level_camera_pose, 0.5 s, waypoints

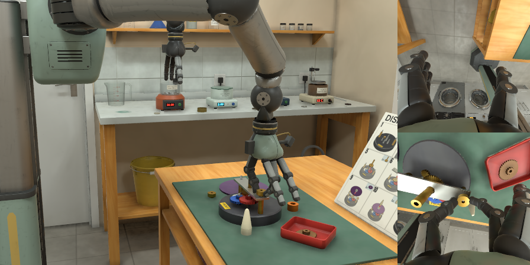R 161 369 999, -1 100 0, 58 0 -81, 19, tips 0 -20 144, 23 93 137, 0 17 146, -23 91 139. L -91 154 1670, 0 100 0, 28 0 -96, 126, tips 0 76 145, 23 -74 147, 0 -74 147, -23 -74 147. Base. Camera 1320, 0 22 98, 100 -1 0
R540592500499600500558500419019t500500500i500500500m500500500r500500500 L477539668500600500528500404126t500500500i500500500m500500500r500500500 B500500500

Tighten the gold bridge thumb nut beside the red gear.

R540592500499600499459499409004t500520492i500488507m500472487r500493503
